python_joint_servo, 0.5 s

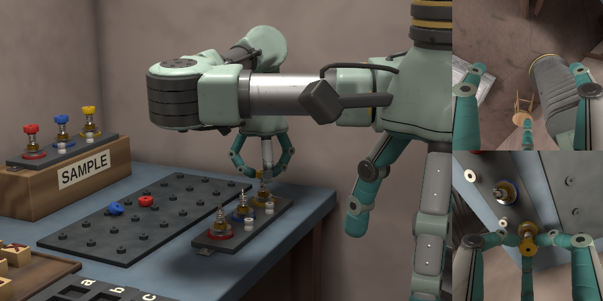R joints 89 38 86 121 50 115 102, 62 -591 59, -1 0 -100, -51 -86 0, 28, tips 0 -23 131, 19 10 132, -18 10 132. L joints 116 25 -86 97 -108 126 -58, 444 86 259, 0 0 -100, 0 -100 0, 142, tips 0 82 147, 71 -41 147, -71 -41 147. Torso joints 252. Base. Camera 826 362 468, -56 -78 -28, -81 59 -2
right.servo_j([1.556, 0.666, 1.500, 2.119, 0.866, 2.016, 1.789])
right.gripper.move(0.028)
right.move_thumb(0.000, -0.023, 0.131)
right.move_index(0.019, 0.010, 0.132)
right.move_middle(-0.018, 0.010, 0.132)
left.servo_j([2.030, 0.436, -1.510, 1.701, -1.890, 2.192, -1.020])
left.gripper.move(0.142)
left.move_thumb(0.000, 0.082, 0.147)
left.move_index(0.071, -0.041, 0.147)
left.move_middle(-0.071, -0.041, 0.147)
torso.move(0.252)
base.move(0.000, 0.000, 0.000)

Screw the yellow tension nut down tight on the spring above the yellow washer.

right.servo_j([1.810, 0.648, 1.515, 2.120, 0.953, 1.666, 0.748])
right.move_index(0.019, 0.009, 0.131)
right.move_middle(-0.019, 0.010, 0.132)
